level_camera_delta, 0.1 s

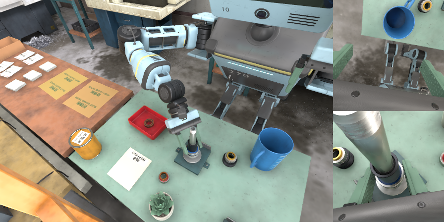R 41 549 313, 29 69 -66, -90 -3 -42, 45. L 330 318 304, 0 100 0, -80 0 59, 110. Base. Camera 625, -7 74 66, 100 9 0

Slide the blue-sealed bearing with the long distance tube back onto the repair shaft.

R500511498505500494490 L500501499500500500500 B500500500
